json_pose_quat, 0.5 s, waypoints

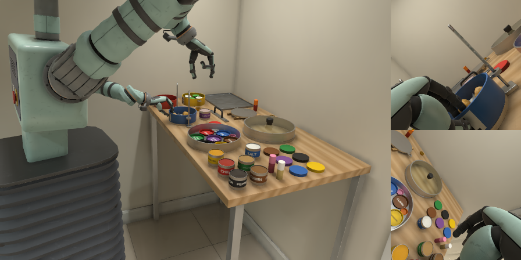R 442 -180 306, -6 -20 -98, 96 -26 0, 28, tips 12 11 105, 12 67 105, 6 36 62. L 528 196 50, 52 -9 -85, -85 3 -53, 11, tips 12 -28 105, 20 -52 106, 6 -52 106. Base. Camera -105 -938 503, 52 76 -38, 83 -56 3
{"right": {"position": [0.442, -0.180, 0.306], "rotation": [0.063, 0.791, 0.603, -0.086], "gripper": 0.028, "thumb": [0.012, 0.011, 0.105], "index": [0.012, 0.067, 0.105], "middle": [0.006, 0.036, 0.062]}, "left": {"position": [0.528, 0.196, 0.050], "rotation": [0.166, -0.662, 0.697, -0.220], "gripper": 0.011, "thumb": [0.012, -0.028, 0.105], "index": [0.020, -0.052, 0.106], "middle": [0.006, -0.052, 0.106]}, "base": [0.000, 0.000, 0.000]}

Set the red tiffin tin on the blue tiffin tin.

{"right": {"position": [0.441, -0.180, 0.306], "gripper": 0.029, "thumb": [0.012, 0.010, 0.105], "index": [0.012, 0.066, 0.105]}, "left": {"position": [0.525, 0.196, 0.101], "gripper": 0.012, "thumb": [0.013, -0.027, 0.105], "middle": [0.006, -0.052, 0.105]}}
